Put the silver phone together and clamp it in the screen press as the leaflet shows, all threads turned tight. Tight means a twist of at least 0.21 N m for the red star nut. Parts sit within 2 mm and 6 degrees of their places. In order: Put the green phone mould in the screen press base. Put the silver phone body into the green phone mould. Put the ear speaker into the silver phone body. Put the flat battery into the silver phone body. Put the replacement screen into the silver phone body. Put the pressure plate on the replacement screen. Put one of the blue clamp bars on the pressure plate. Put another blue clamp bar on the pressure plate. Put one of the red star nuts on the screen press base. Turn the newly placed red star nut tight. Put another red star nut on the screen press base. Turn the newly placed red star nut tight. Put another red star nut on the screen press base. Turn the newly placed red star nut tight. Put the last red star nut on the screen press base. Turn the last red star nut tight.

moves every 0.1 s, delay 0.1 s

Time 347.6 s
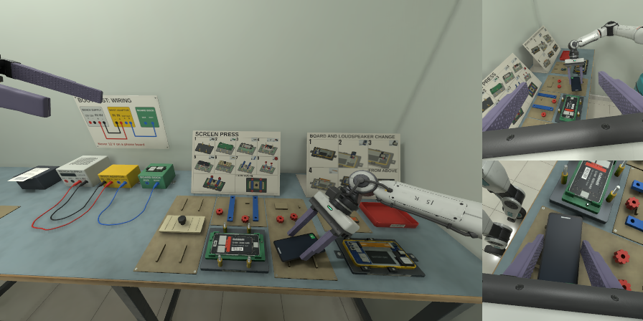C529 R548618331441580487478500598068e628555276 L441511321589538523526497404128e376538252

R463483502500505500500e490495514
R452489503500507500500e485494520
R448493503500508500500e481499522
R448496503500508500500e478500523
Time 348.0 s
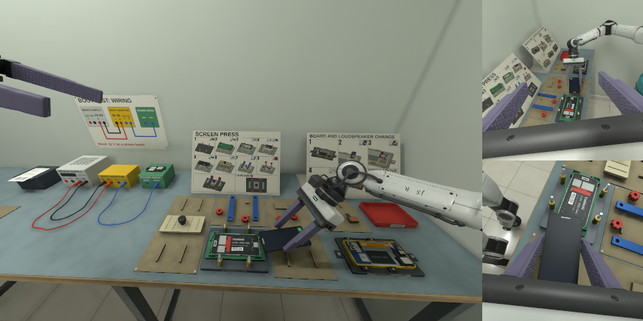C529 R532610332441580492487500599068e624552282 L441511321589538523526497404128e376538252

R448501503500508501500
R449505503500508501500
R454511503500507500500
R462516502501506500500
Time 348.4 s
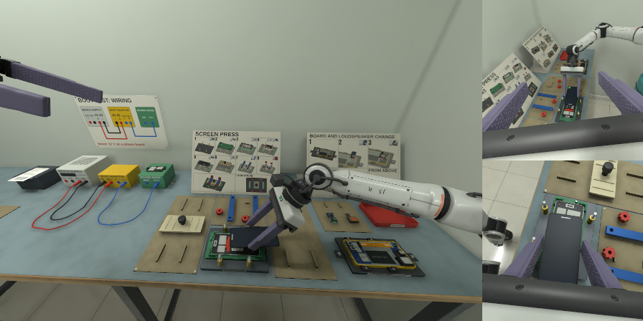C529 R509611333440580499499500600068e613553293 L441511321589538523526497404128e376538252

R478515501
R492512501500502500500
R499507501
hold
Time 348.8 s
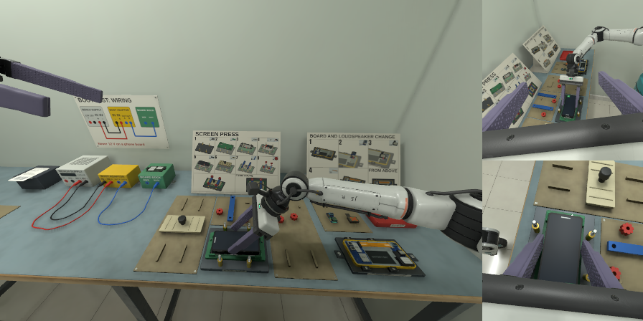C529 R498617334441580503505500600068e605555298 L441511321589538523526497404128e376538252

hold
hold
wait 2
R501500501
hold
